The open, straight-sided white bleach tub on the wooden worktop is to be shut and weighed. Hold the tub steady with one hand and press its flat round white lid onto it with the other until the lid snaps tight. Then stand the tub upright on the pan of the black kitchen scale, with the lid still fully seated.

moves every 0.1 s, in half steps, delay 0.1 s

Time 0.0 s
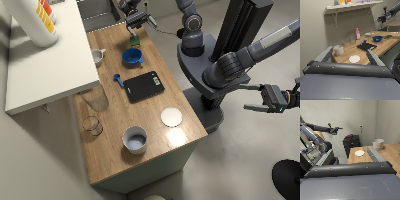C559 R489640437549507413413511452110e521595515 L582643339402507520521529593110e654608397

hold
R502504496503502499500
R505510489506508501491 L496504498501498498500
R509518477513514500500 L490510498502496496500
R511526463520522501494 L485516495503494495500
R514534456522526500500 L477522491503492493500
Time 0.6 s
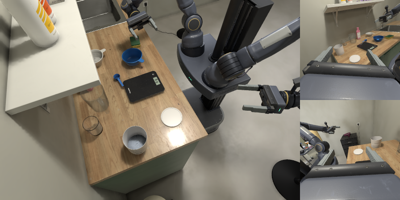C559 R490643434543513411410514459095e524594515 L580645338402508518520528594110e653607397

R514538456524528500494 L471528486506488492500
R514538456527528499500 L463534485508486488500
R514538456527528499493 L459538483509484486500
R514536458525528499500 L459540485507484486500
R516538457524530500493 L457542484507484486500
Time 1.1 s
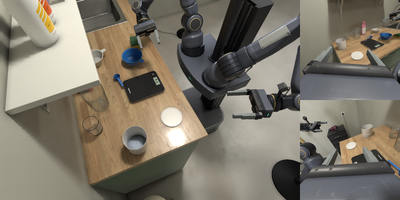C559 R494653422520533408403520486082e533590515 L571653334402517507511521597110e649603394

R515538459524530500500 L458542482509484486500
R515538459524530500493 L458542482509484486500
R514538458522532500500 L458542482509482486500
R514538458520532501493 L459540483507482486497
R515540454519532502500 L459542485507484486500
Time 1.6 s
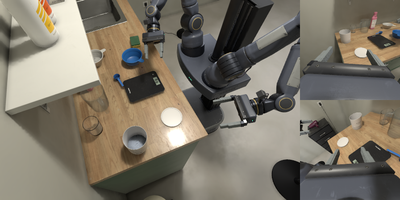C559 R498663410496552415404521517062e538589514 L560664329404529495498513599110e642599388

R515538454516534503493 L459542485509484486496
R515538454513536504500 L459542483509484486500
R515538454513536506492e470498433 L459542483510482485500
R514538456510536507500e468500418 L459542483507482486500
R515536454507538508493 L459542485507484486500
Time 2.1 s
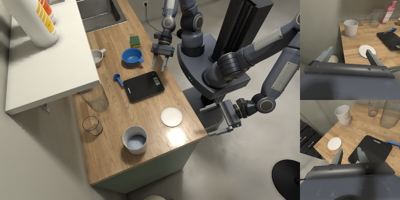C559 R502673398470562427413513548046e531588503 L549676325411542484485506599106e634595380

R514534456505538509500 L461540484509484486500e458492458
R516536457502538510493 L459540483509484486500
R515534459502536510500 L460540486509484486500
R515532459500534509500 L462538486506484487500e465504457
R514528462499534511493 L465536485505484489500e511528445
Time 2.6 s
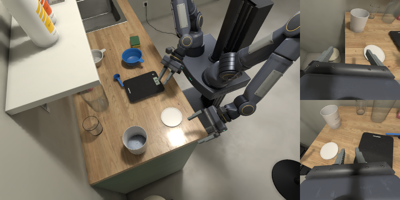C559 R506682386444561444433506574032e524591476 L539687320419554475472501596106e621593369

R518530462499536511500 L468540489506488492500
R519532460501534512493 L472542493505492494500
R514538460499534511500 L478540496503496495500
R508548464500530509500 L481536498
R496554476499518506500 L487530498
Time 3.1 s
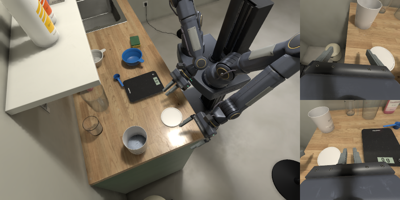C559 R510692375424555464458501591018e530601446 L531698317425560471464500593106e620600354

R489554486500510504500 L491524500
R489540495 L496516500
R494524499 L497508501
hold
hold
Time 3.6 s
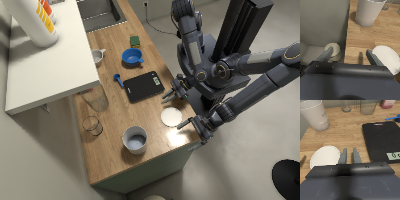C559 R508702372421553470464500593018e532611434 L530703316425560471464500593106e617603347

R501498503
hold
L501498503
hold
R502496505 L502496505
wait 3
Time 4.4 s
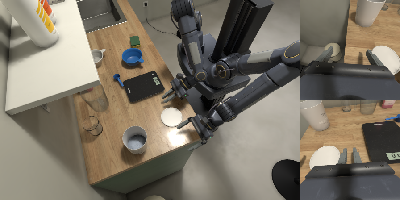C559 R508702372421553470464500593018e532611434 L530702317425560471464500593106e616603348

R503506499 L499504506
R504514497 L499512511
R503524493 L498524514
R505530489 L496530518
R507524486 L492524521
R510514485 L491512523
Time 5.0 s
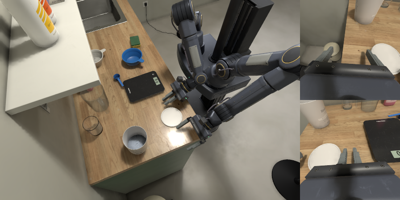C559 R509708370421553470464500593018e533615430 L529708319425560471464500593106e613606343

R509504486 L494504522e493504492
R508500488 L496500518e500504496
L498498513e502504496
R505498494 Le501502498
hold
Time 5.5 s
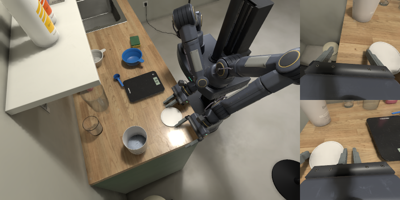C559 R510709367420553471465499594016e534617428 L528709322426560470463500593105e612607342

hold
R507490494 L497492512
R505480494 L497482512
R503462493 L496464509
R501448489 L492450507
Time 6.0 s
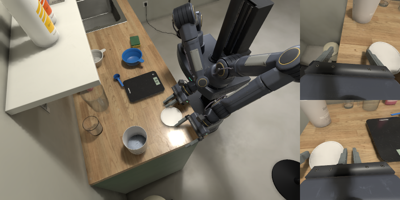C559 R510706367420553471465498594016e534615430 L527705322426560470463501593105e612604345

R490438480 L482440496
R478432467 L468436483
R470428457 L459432474
R467426453 L457428470
R465424452496496498500 L456428468
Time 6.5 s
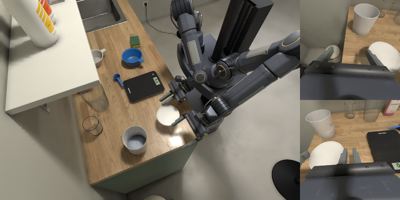C559 R504691361420553471465498594016e532611435 L521691316426560470463501593104e614598353

R463428451 L454430467
R456440444 L446442461
R450456438 L440456454
R445476434 L436476449
R447490435 L436490449e460538443
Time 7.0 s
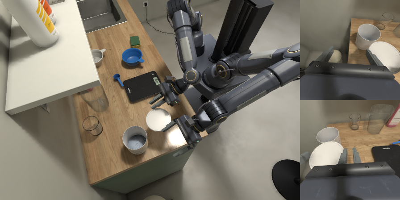C559 R491677348420553471465499594016e528611436 L509677303426560470463501593105e617604347

R455496441 L441496456e460536450
R463498451 L451496468
R477496465 L467496482
R490496475 L479498492
R501496485 L488498501
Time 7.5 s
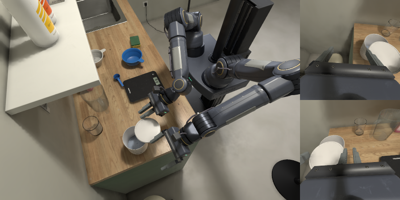C559 R479677337420553471466499594016e525621429 L497677292426560470463501593105e609612336

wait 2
R507496494
L495496511
R502498492 L489496508
R493498488 L481496507
R477500483 L466500502
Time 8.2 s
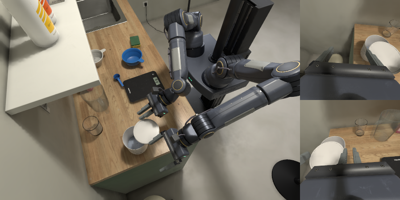C559 R478677336420553471465499594016e524622428 L496677291426560470463501593105e608613335

R466502479 L453502496
R458504478496496498500 L444502493
R458504478 L445502494499502502500e461534470
R469508481 L459506498e473532474
R486512487 L476510504e485528480
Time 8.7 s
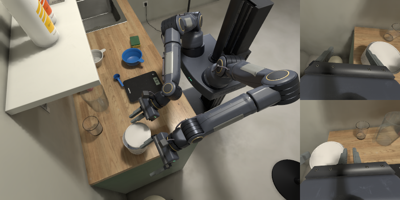C559 R466679332420553471465499594016e521630425 L484679286426560470463502593105e598619328

R502510492 L489510508e494522484
R507510494 L495508511e499520488
R509510495 L497506512e502520487
R509508495 L497506512
R510504494
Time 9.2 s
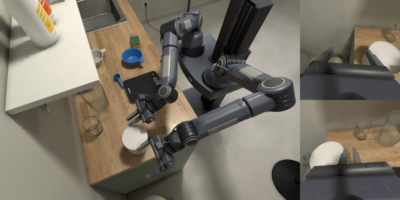C559 R465682331420553471465499594016e520632425 L483682286426560470463502593105e598622326

hold
hold
hold
hold
R505498504 L498498504
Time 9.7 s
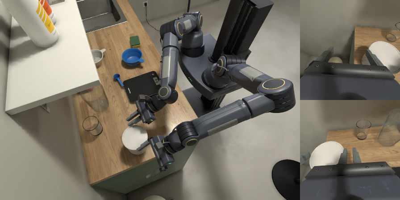C559 R465683331420553471465499594016e520632424 L483683286426560470463502593105e598623326

R502494514496496500495 L506498496
R501474516 L521504497501506503500
R504456515500496500491 L543512503500510504503
R510454502501488498500 L561524520501518507500
R511466490501476498500 L570532538500524509504
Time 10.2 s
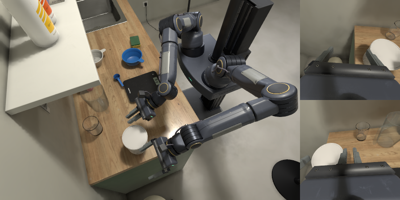C559 R465678333421552468463501593018e519627428 L487684285424559473467500594106e604627324

R511482481501466498500 L548536554498530513500
R513494477503462499500 L513538566498534514500
R511500477503462499500 L476538573499534515500
R514500476501462498500 L456536574500534513500e487608476
R513498477501462498503 L450532572498532513500e467598480
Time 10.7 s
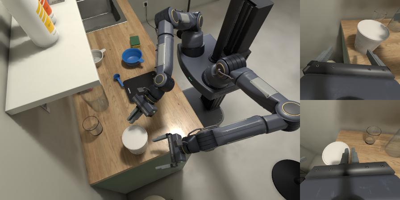C559 R468674328434554449438499579008e514623434 L494694299413550494493499600110e621653319

R517500479501460498503e469510518 L456526563499528511500
R517500477501460498503 L469520547498520508500
R517498477501460498489 L481510531500512504500
R517504479504460497500 L492506516499506502500
R514500480503464499500
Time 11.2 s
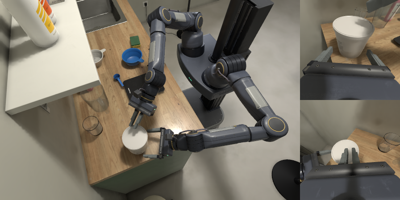C559 R472675321456556430415500553009e505626439 L484700312410543513514500599110e614671316

R511498485500470500500
R511498492500480500500
R505498498500490500500
R504498502500496500500
hold
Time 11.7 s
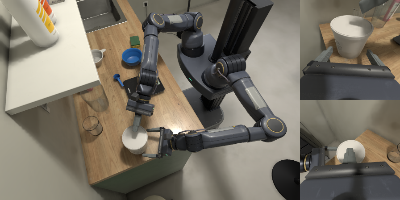C559 R474675318473557423405500533000e499634441 L484701313410542514515500599110e614672316

L501498503
L498498504
R500500500 L491498505
R499504497 L481498507
R499510493 L472498509
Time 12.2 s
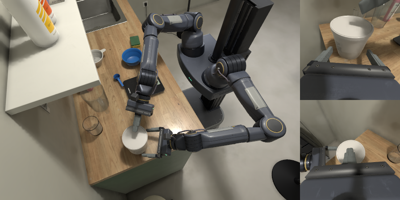C559 R474675317474557423405500532000e499634441 L483701313410542514515500599110e613672316

R496514489 L463498509
R495514487 L463498509
R495516487 L467498509
R497510492 L472496507
R497506496 L480496506
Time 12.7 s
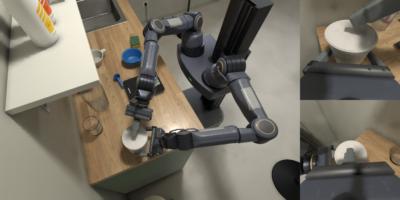C559 R473680314474558423405500532000e499639437 L474701314411542514515500599110e605671314

L488496506500500500500
hold
L501498503
L504498502500500500489
hold
L501498503
